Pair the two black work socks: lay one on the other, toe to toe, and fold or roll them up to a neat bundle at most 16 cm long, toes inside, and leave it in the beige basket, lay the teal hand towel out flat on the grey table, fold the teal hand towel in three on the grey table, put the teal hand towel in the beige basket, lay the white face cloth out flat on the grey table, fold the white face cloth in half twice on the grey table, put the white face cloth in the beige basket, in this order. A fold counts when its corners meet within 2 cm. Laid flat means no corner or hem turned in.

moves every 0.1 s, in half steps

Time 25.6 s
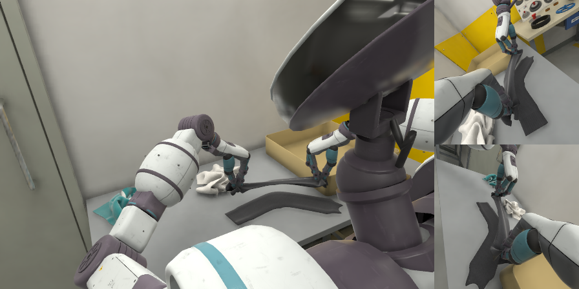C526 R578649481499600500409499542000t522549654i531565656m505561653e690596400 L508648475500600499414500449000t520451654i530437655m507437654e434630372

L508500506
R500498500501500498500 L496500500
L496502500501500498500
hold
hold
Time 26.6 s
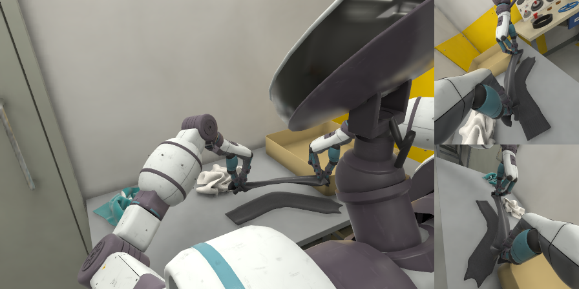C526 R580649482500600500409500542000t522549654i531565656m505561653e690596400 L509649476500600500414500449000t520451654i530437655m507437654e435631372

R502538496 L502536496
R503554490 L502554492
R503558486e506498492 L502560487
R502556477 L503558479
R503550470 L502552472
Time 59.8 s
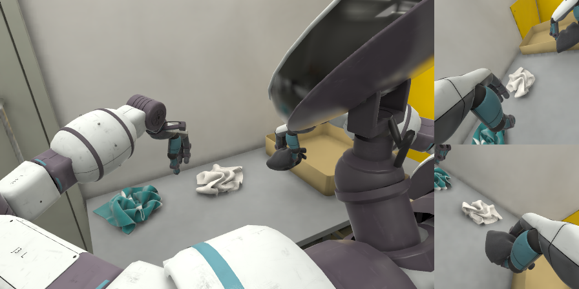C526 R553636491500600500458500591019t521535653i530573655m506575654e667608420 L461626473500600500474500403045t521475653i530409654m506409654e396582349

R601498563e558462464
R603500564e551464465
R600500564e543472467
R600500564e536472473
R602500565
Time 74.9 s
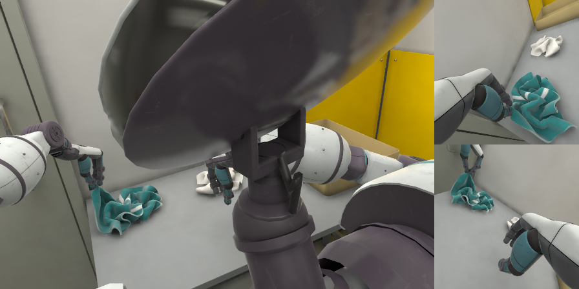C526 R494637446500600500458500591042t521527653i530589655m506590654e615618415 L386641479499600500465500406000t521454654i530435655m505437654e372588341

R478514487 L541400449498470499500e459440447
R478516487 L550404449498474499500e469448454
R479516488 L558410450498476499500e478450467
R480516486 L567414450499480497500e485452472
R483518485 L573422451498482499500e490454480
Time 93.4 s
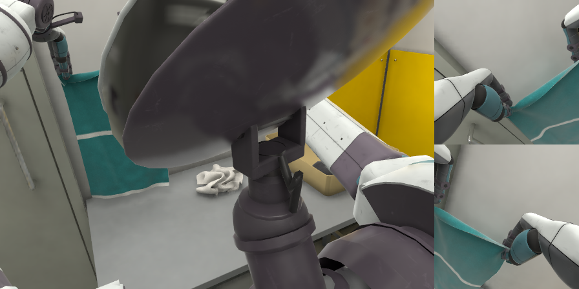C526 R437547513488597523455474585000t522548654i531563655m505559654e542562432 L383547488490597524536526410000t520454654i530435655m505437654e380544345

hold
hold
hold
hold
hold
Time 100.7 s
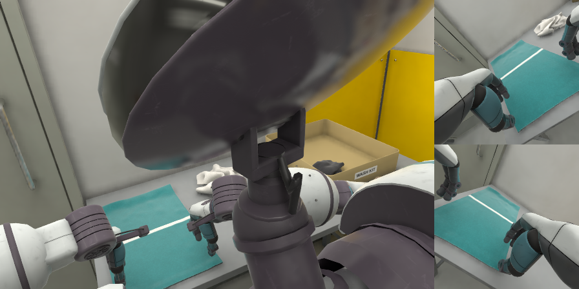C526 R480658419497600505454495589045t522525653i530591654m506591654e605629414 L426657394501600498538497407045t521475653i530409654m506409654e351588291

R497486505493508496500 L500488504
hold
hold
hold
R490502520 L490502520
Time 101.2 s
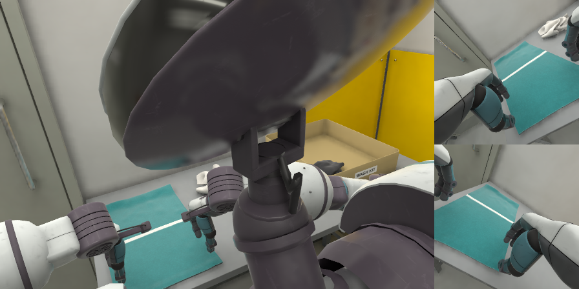C526 R480655419500600500458500591045t522525653i530591654m506591654e602629416 L426655395500600500542500409045t521475653i530409654m506409654e351588292

R479504543 L479504543
R463506571 L468506571
R455508587e468490515 L460508587e508498542
R451508596e464488518 L455506596e510496547
R451508596e461490516 L455506596e512498548
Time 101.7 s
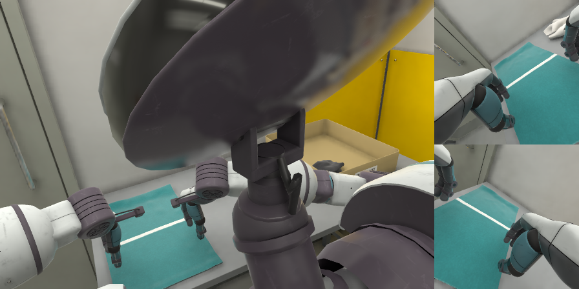C526 R471656436500600499458501591045t522525653i530591654m506591654e596628419 L418656412500600499542499409045t521475653i530409654m506409654e353588301

R452508594e458494513 L455504596e515502547
R452508594e455494514 L455504596e516502550
R453508597e454492513 L455506596e517502551
R451508596e449492513 L453508595e519504552
R452506599e447490512 L453506597e523504553
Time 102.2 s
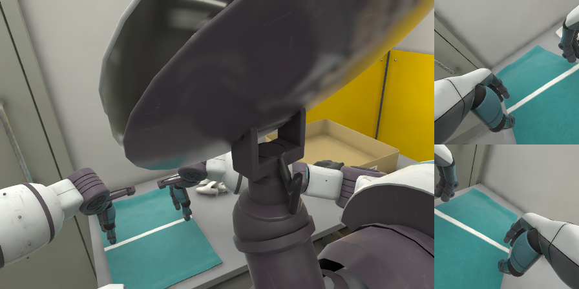C526 R459658460501600499458501591045t522525653i530591654m506591654e584626422 L407658436500600499542499409045t521475653i530409654m506409654e357588314

R451508596e443492512 L455506596e524504556
R451508596e441490511 L455506596e527504558
R451508596504502502500e437488511 L455506596e531506560
R453508597e433486510 L455508596e535506561
R452508593e432484507 L457508592e534506563
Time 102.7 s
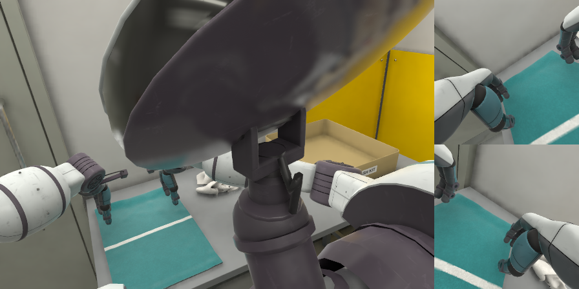C526 R448660482500600499458501591045t522525653i530591654m506591654e567622426 L397660458500600499541499409045t521475653i530409654m506409654e365589330

R460506578 L462506577e532504553
R469504558 L471504559
R484502532 L484502532
hold
hold
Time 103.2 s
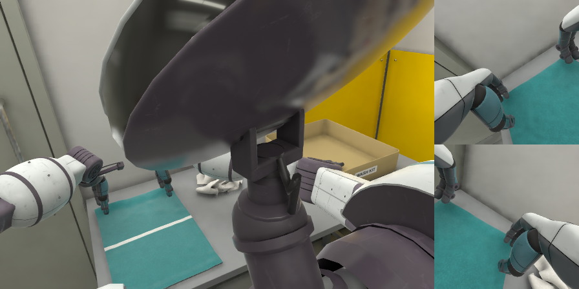C526 R441661498500600499458501591045t522525653i530591654m506591654e557620427 L390661473500600499542499409045t521475653i530409654m506409654e371590339

R501500498
L500500500
hold
hold
R499500502 L499500502
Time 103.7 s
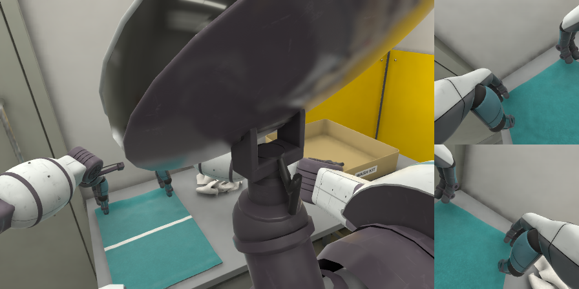C526 R441661498500600500458500591045t522525653i530591654m506591654e557620426 L390661473500600500542500409045t521475653i530409654m506409654e370590338

hold
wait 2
R500516500 L500518500
R500532500 L500536500
R498548499 L500552500
R500548500 L499548502
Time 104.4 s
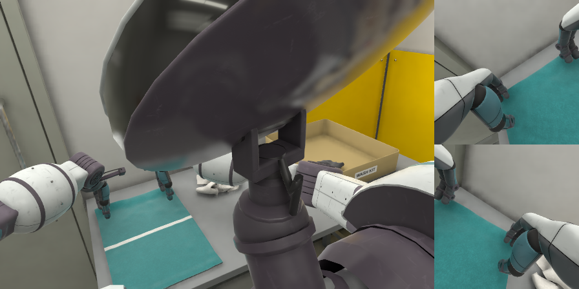C526 R440666498500600500458500591045t522525653i530591654m506591654e557622425 L390667473500600500542500409045t521475653i530409654m506409654e371593339

R501540498 L500540500e505514503
R500526500 L500526500
L500510500
R501512498
Rm500501501
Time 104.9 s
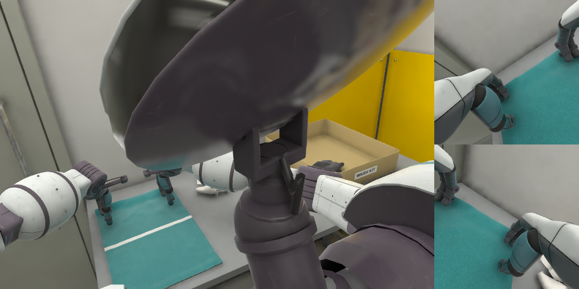C526 R440671498499600501458499591045t521525653i530591654m506590654e557624424 L390673473500600500541500409045t521475653i530409654m506409654e372596339

hold
Rt500504500i500498500m500499500
R505512494t500507499i500495499 L503502495
R508512484m500498500 L507502486
R514512476i500497500 L510502476
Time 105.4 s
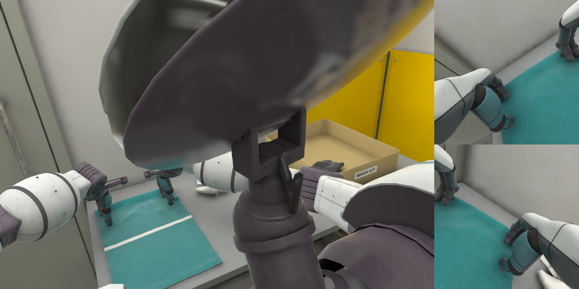C526 R441671496499600501458499591036t521531652i530587654m506589654e558625424 L391673471500600500542500409045t521475653i530409654m506409654e371596338

R515512469t500500501e525506499 L514502471
R516510468 L514502471
R515510469t500497501 L513502473
Rm500499500
R497512505 L496502509
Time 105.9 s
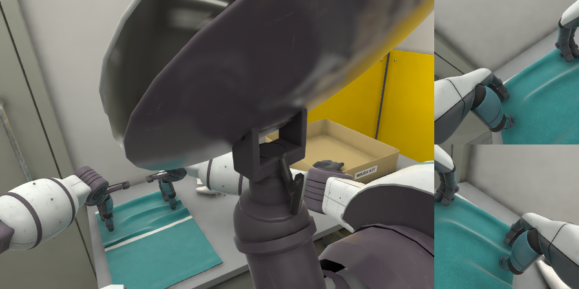C526 R444671490499600501458499591036t521531653i530588654m506588654e564626424 L394673465500600500541500409045t521475653i530409654m506409654e368596333

R490512524 L487502527e512494521
R486512533m500500501 L483504534
R485512535 L485502535
R485512535 L485502535
R489500528 L488490525
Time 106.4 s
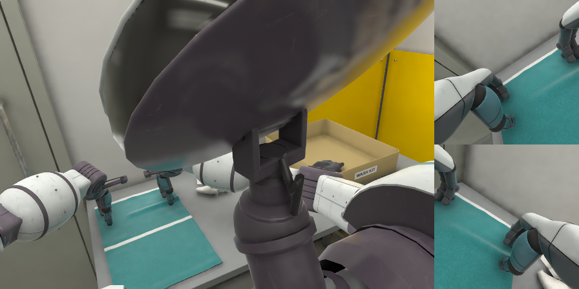C526 R440671497499600500458500591036t521529653i530585654m506585653e557625424 L390673473500600500542500409045t521475653i530409654m506409654e372596339

R495482515 L493470514
R506456496e511478510 L500444496e488470492
R517428475e529472514 L512422475e477458478
R530420452t500496500i500504500m500504500 L523418449e468460460
R541434431 L532434429e465470449
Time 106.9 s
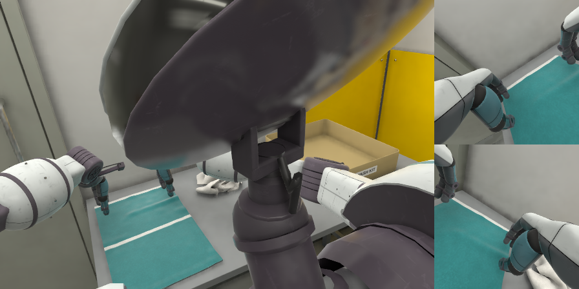C526 R444658492499600501458499591040t521528653i530588654m506589654e561620427 L392657468499600500542501409045t521475653i530409654m506409654e368589335

R544452428 L531454428e467478448
R536468440 L527468440e474482458
R523480462 L518480462
R511492483 L509492482
hold
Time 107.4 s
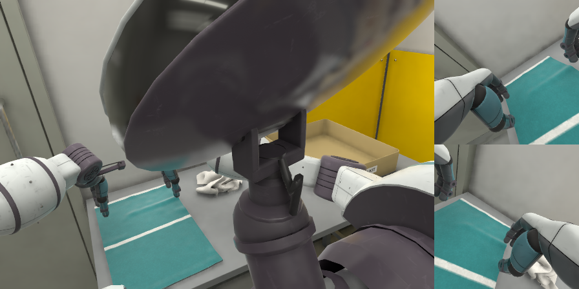C526 R450651481499600501458499591045t521525653i530590654m506591654e572620426 L397651457500600501542501409045t521475653i530409654m506409654e362585326

hold
hold
hold
hold
R501500498 L501500498
R501498498
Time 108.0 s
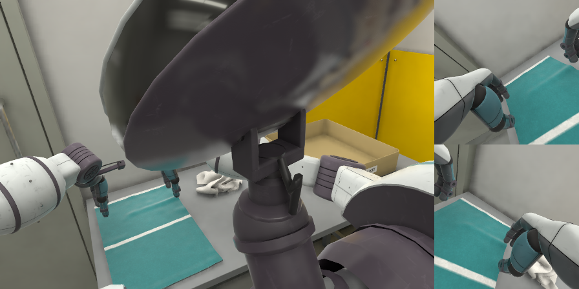C526 R450651481500600500458500591045t521525653i530590654m506591654e572620427 L397651457500600500542500409045t521475653i530409654m506409654e363585326

hold
hold
hold
R513504478500498500500t500498500i500502500m500502500 L514502476500498500500t500502500i500497500m500498500
R526506452i500503500 L527506449
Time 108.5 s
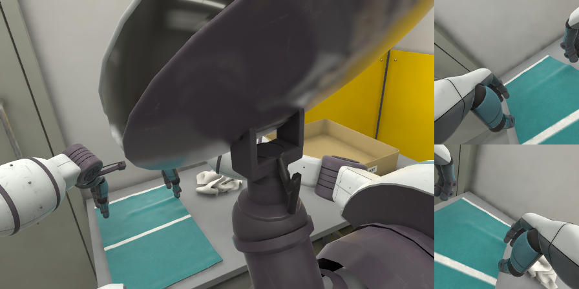C526 R451651480500600500458500591045t521525653i530591654m506591654e573620426 L398651456500600500542500409046t521475653i530409654m506409654e362585325

R540508424500498500500m500502500 L541508420500498500500e478502454
R547506409500496500500 L549508404500496500500e475496446
R553510401t500499500 L554508395
R553510401498496499500e562510483 L554512395498496499500
R553512401e557508483 L554514395
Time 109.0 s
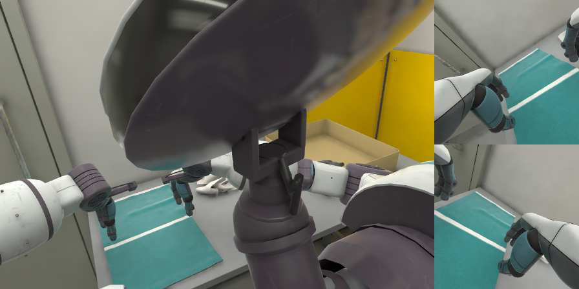C526 R464653455499600501455499589050t521523653i530593654m506593654e588624422 L411653429500600501545501411049t521477653i530406654m506407654e356586312

R550512402496496498500e555508483 L554514395498496499500
R551510400e552510481 L554512395
R551510400498496499500e550510480 L554512395497496501500
R553510401499496497500e548508479 L554512395
R551512405e543508481 L555512398496496500500
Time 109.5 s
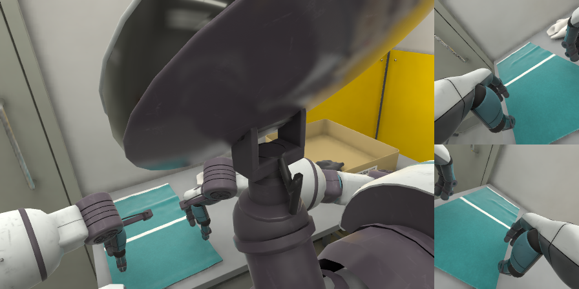C526 R477656431499600501453499588050t521523653i530593654m506593654e602627417 L425656403500600501547501412049t521477653i530406654m506407654e353588300

R542508418498496499500 L546510411
R533508436 L536510431
R519504465 L518506462498500499500
hold
R500502500
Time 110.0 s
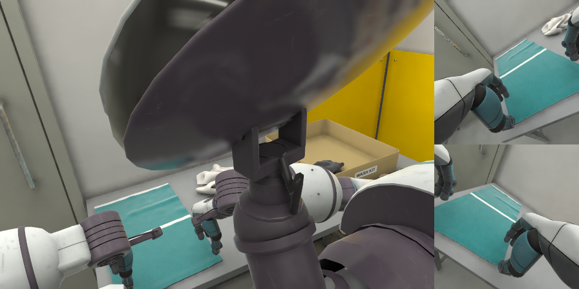C526 R483657419499600501451499587050t521523653i530593654m506593654e608628414 L431657391500600501548501412049t521477653i530406654m506407654e352590295

hold
hold
R500520500 L501524498
R498544499 L498550499e504520502
R498562499 L498570499e504526502
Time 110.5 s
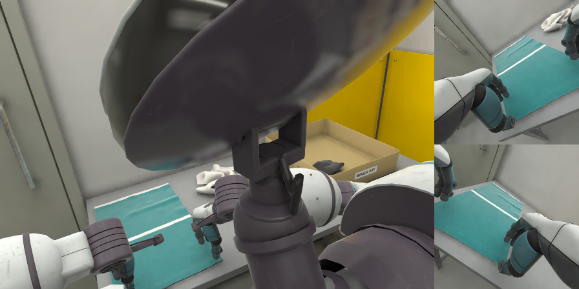C526 R482661419500600500451500587050t521523653i530593654m506593654e608630413 L431662390500600500548500412049t521477653i530406654m506407654e352592296

R498562499 L497566501e504526500
R500552500 L498554499e505526498
R501536498 L498538499e504518500
R500518500500500500500 L500520500
R501510498
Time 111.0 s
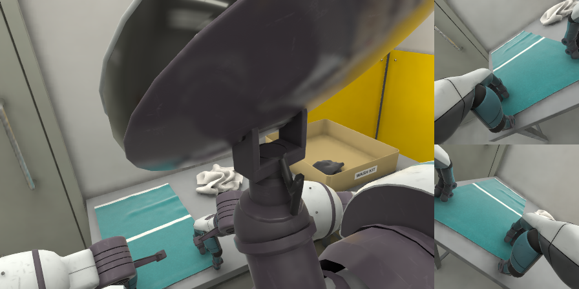C526 R482672419500600501451499587050t521523653i530593654m506593654e610634410 L430673391500600501548501412049t521477653i530407654m506407654e353597296

Lm500499501
Ri500500501 L500508500i500500501
hold
R500508500t500503501i500498501m500498501 L499508502t500496501i500502501m500502501
R498506504t500505501i500495500m500496501 L498508504t500495500i500505500m500504500
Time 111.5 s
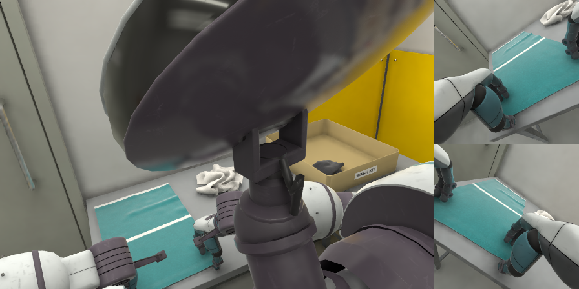C526 R482671419499600501451498587048t521524653i529593655m506593654e610634410 L430673391500600501548501413047t521475653i530408655m506408654e353597296

R497506505t500505500i500494499 L497506505i500506500m500504500
R497506505t500505499i500493499m500495500 L497508505t500495500i500506500m500505500
R498506504t500505500i500494500m500495500 L497508505t500496500i500506500
R498506504t500504500m500495500 L497506505i500506500m500504501
R497506505t500503500i500496500m500496500 L497508505t500496500i500506500m500504501
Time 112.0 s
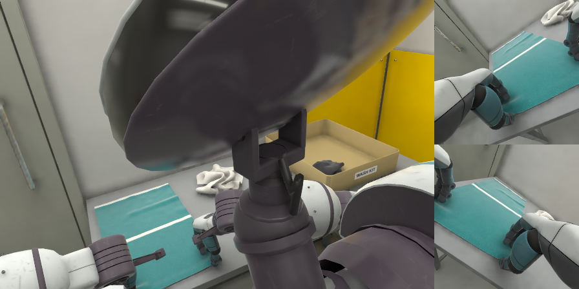C526 R481671421500600501451499587033t521531653i529585655m506585654e609634410 L429673392500600501548501413034t521469653i529415655m506415654e353597296

R497506505t500504500i500495500m500496501 L497508505t500496500i500506500m500504501
R497506505t500504500i500495500m500496501 L498508504t500496500i501506500m500505500
R497506505t500504500i500495500m500496500 L498508504t500496500i501506500m500505500
R497506505t500504500i500494500m500495500 L498508504t500496500i500507500m500505500
R497506505t500505500i500495500m500495500 L498508504t500495500i500507500m500505500
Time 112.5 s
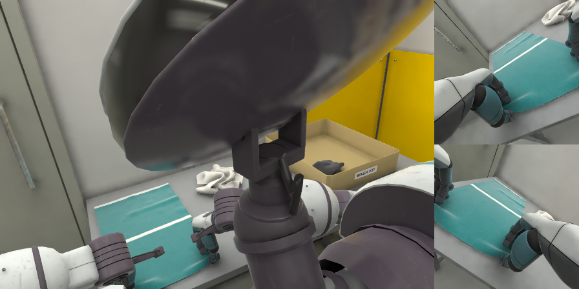C526 R481671422500600501451499587023t522536653i529579655m506579654e608634410 L429673394500600501548501413021t522464653i530422655m506422654e353597296

R497506505i500495500 L498508504t500495500i500507500m500505500
R497506505t500505500i500494500m500496501 L497508505t500495500i500507499m500505500
R497506505t500505500i500494500m500496501 L497508505t500495500i500507499m500505500
R497506505t500505500i500494500m500496501 L498508504t500495499i500507499m500505500
R497506505t500505500i501494500m500495500 L496508503t500494500m500504501
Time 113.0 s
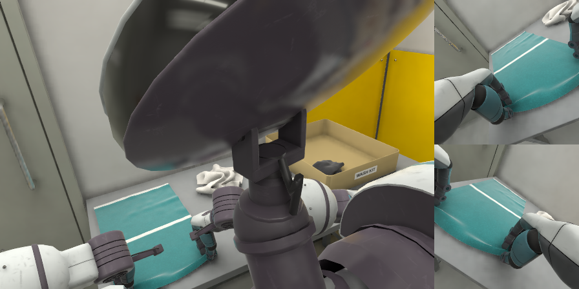C526 R480671424500600501451499587008t522543654i529570655m506571655e608634411 L428673395500600501548501413006t522458653i530432655m506430654e353597297

R496508505t499506500i500493500m500495500e498496504 L496508505t500494500i500501500m500504501
R496508505t499507499i500493499m500495500 L496508505i500499500m500505500
R497508505t500503499i500492499m500495500 L496508505t500498499m500505500
R497508505i500496499m500495500 L496508505t500499499m500506500
Rm500494499 Lt500494499i500501500m500501500
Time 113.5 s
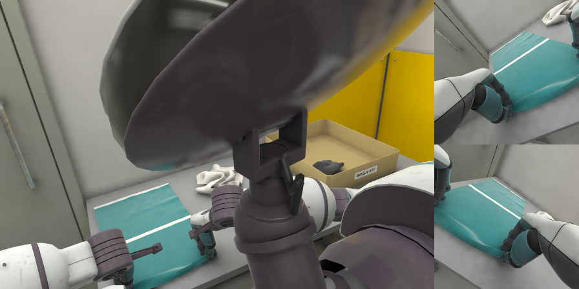C526 R479671425500600500451499587004t521540655i530564655m506565655e607633411 L427673396500600500548500412003t521458654i530432655m506437655e354597297

R499502502t500507498i500497499m500499499 L498502504t501482495i500508497m500503498
R499490502t501520494i500490496m500497497 L499490502t503469489i499516493m501506495
R497478505t503531489i499481492m500494496 L498478504t504462484i499522490m501510494
R496470505t504538484i498476489m501490495 L496470505e497480501
R496474503 L498474504
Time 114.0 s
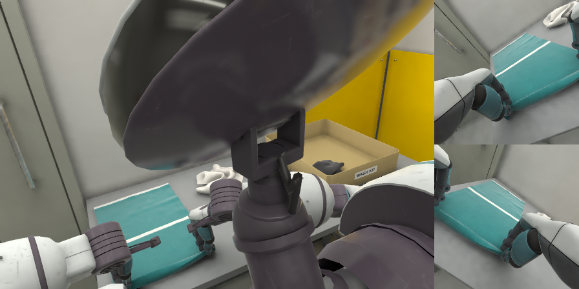C526 R479668426500600500451500587000t520544654i531563655m506564653e606632413 L427669397500600500548500412000t521452654i530433654m506436654e353595297

hold
R500498500 Lm501510495
hold
hold
hold
R494482513496500498500 L494482513496500498500
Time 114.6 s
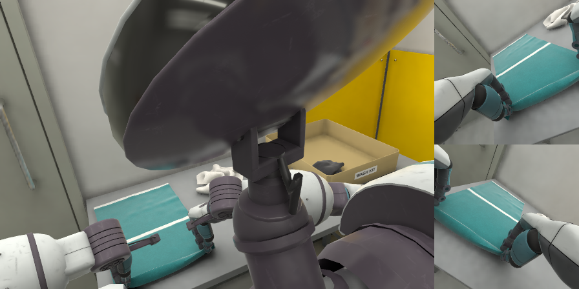C526 R479666426500600500451500587000t520544654i531563655m507563653e606631413 L427667397500600500548500412000t521452654i530433654m506436654e353594298

R486460529491500496500 L486460529491500496500
R476440549487500494500e458462535 L476438549486500493500
R470434561485500490500 L468434560485500490500
R464438574483500489500 L464436574483500489500e507456541
R460448583483500489500 L460448581483500489500e510462547
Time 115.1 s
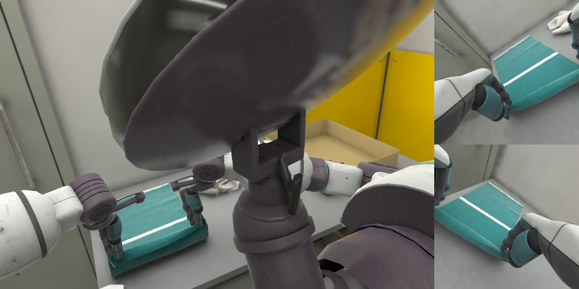C526 R472651439507599487452515586000t520544654i531563655m507563653e595623421 L420653411507599487548485413000t521452654i530433654m506436654e354586304

R456470590483500489500t505537484 L457466588483500489500e517474557
R455490592483500489500m500491495 L456488590483500489500e521490562
R457514588484500492500i497476489 L457512588485498490500e526502566
R460530581487500494500 L459530580487498494500e525512559
R467544566491500496500 L466544566491500496500e523518549
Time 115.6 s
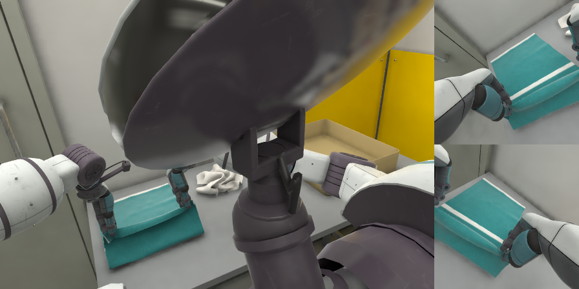C526 R462652460515595473453531583000t520544654i531563655m507563653e577618427 L410654432515595473547469417000t521452654i530433654m506436654e359583320

R474548552495500496500 L473546551495500497500
R482548538m500490495 L480548537498500499500m501510495
R486550529500500500500 L486550529500500500500
R490548524 L489548523500500500500
R490544520500500500500 L489540522
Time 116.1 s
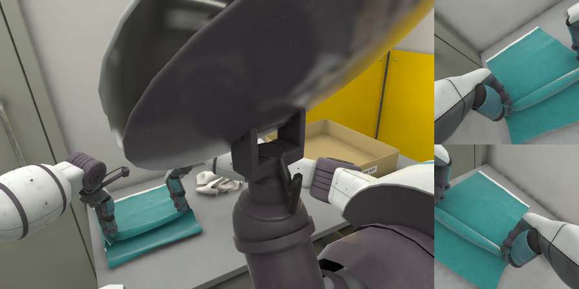C526 R458664469516594470454534582000t520544654i531562655m505562653e569621426 L406665440517594470546466418000t521452654i530433654m506437654e364589328

R494526513 L491526513500500500500
hold
L500500500
hold
hold
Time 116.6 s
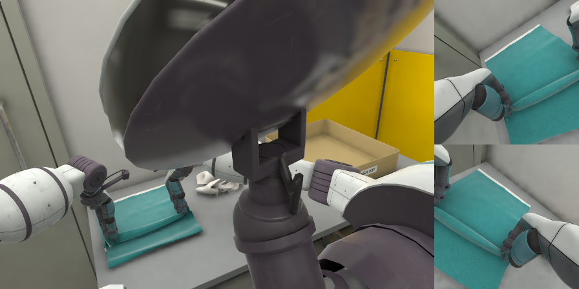C526 R457666470517594470454534582000t520544654i531562655m505562653e568622426 L405667441517594470546466418000t521452654i530433654m506437654e365591329

hold
R491502513 L496502507
R485500526 L492500512
R480500532 L490500515
R481500531t506537485m501491496 L490500515
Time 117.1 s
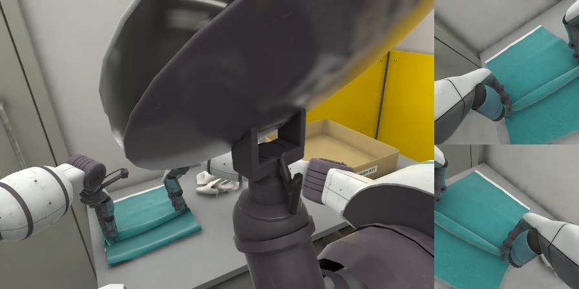C526 R454666475517594470454535582000t520544654i531562655m505562653e564621426 L404668444517594470546466418000t521452654i530433654m506437654e366591330

R489500519t504524490i498490495m501500498 L495500511t503478491i499511495m500501498
Rt502499498i499510500m501514501 Lt501503498i500491500m499486500
R500500500t502483500i499524501m501521501 Lt500521500i500478501m499475501
Rt502478500i500527499m500525501 Lt500525500i500476500m500477500
Rt501479501 Li500481500m500483500
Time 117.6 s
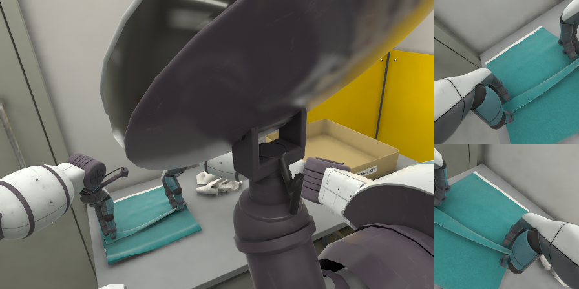C526 R453666476517594470454534582036t521529653i530586655m506586654e562620426 L403667445517594470546466418038t522471653i530412655m506413654e366591331

Rt500491500i500509499m500509500 Lt500509500i500493500m500494500
Rt500498500 Lt500501500i500499500
Rt500501500
Li500501500
R500500500502500501500 Le498490499
R500502500507500504500 L500502500507500504500
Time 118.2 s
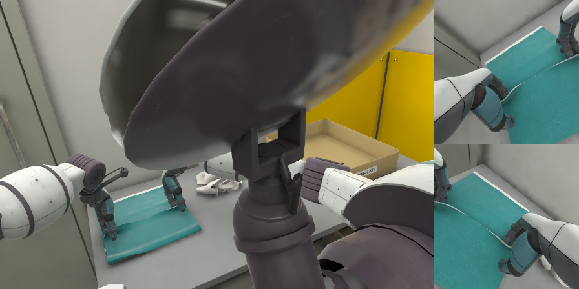C526 R453666477516594470454534582046t521525653i530591654m506591654e562620426 L403668445517594470546466418046t522475653i530409655m506409654e366591331

R500504500515500510500e530506497 L499502502515500510500
R501504498524500514500 L500504500526500515500
R502504501531500518500 L500506500531500518500
R501508498533500519500 L501508498533500519500
R497508505529500519500 L497508505530500517500
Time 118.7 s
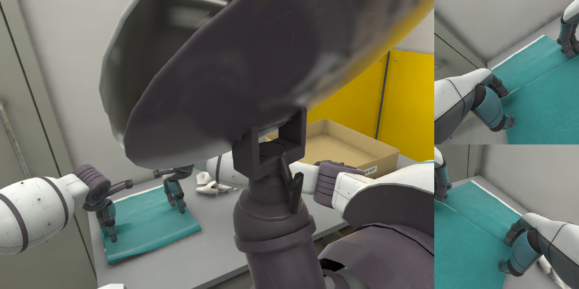C526 R453667478505599491451510587045t521525653i530591654m506591654e572624424 L403669446505599491548490413045t522475653i530409655m506409654e363592324

R487504527519500511500 L487504527519500511500
R475502550508500506500 L474502552509500504500
R466500566e454484511 L467498566e519496538
R467496566 L467494564e520490541
R474462554 L474458552e515478534
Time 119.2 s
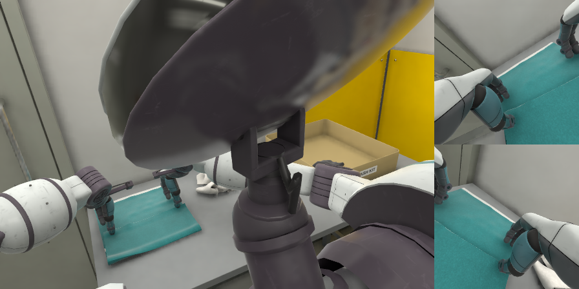C526 R447668490500600499451501587045t521525653i530591654m506591654e567624425 L397669458500600499548499412045t522475653i530409655m506409654e365593329

R480434541t500499500i500501500m500501500 L479428543t500501500i500499500m500498500e510470525
R474436552 L473430556e518474536
R465462572 L459456580e533482556
R456492590500502500500 L451490601e547494572
R454508593 L446504605
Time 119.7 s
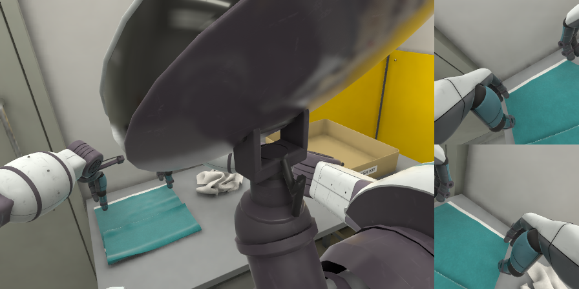C526 R439656505500600499451501587047t521524653i530592654m506592654e553615428 L388657475500600499548499412047t521476653i530408655m506407654e372587341

R461506579 L456506590
R472500557 L468502565
R487498531 L483498534
hold
hold
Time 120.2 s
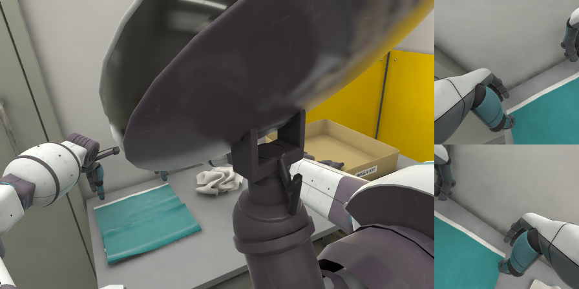C526 R433657518500600499452501588047t521524653i530592654m506592654e538610427 L381657490500600499548499412048t521476653i530408655m506407654e382589352

hold
hold
hold
R498520499 L497524501500502500500
R499542497501502498500 L496550500e507520504
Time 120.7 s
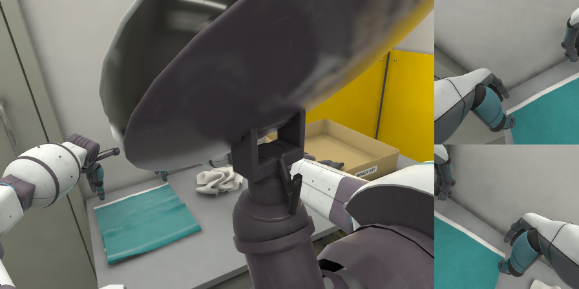C526 R433658518499600500452500588047t521524653i530592654m506592654e539611427 L381658490500600500548500412048t521476653i530408655m506407654e382590352

R499562497 L496570500e509528504
R498562499 L497566501e509528504
R498554499 L500554500e508526502
R498534499 L500536500
R500516500 L500516500
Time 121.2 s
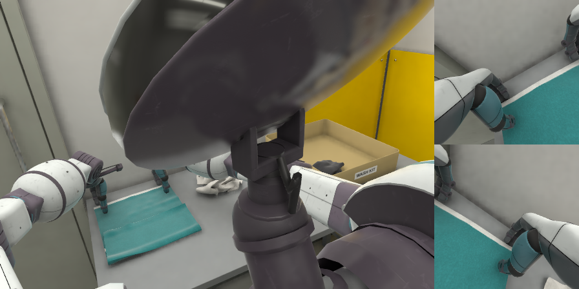C526 R433671518500600500452500588048t521524653i530592654m506592654e537616425 L380673490500600500548500412048t521476653i530408655m506407654e384596353

R503510499
Lt500501500
hold
Rt500498501
R503508499t500502500i500497500m500497500 Lt500497500i500503500m500503500
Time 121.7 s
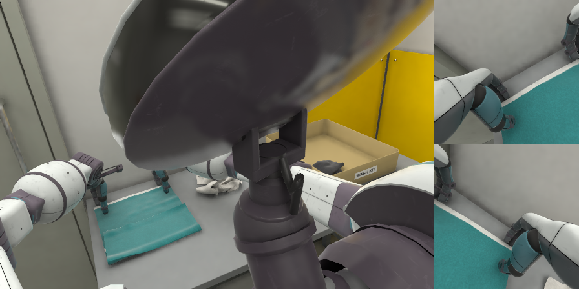C526 R433671518500600500452501588046t521525653i530592654m506592654e536616425 L381673490500600500548500412047t521476653i530408655m506407654e384597353

R504506497t500504500i500496500m500495500 L501506498t500495500i500505500m500505500
R504506495t500504500i500496500 L502504496
R504506495i500496500m500495500 L503504495i500505500m500505500
R504506495t500503500i500496500m500495500 L503506495t500496500i500505500m500505500
R503506495t500503500i500496500 L503506495t500496500i500505500m500505500
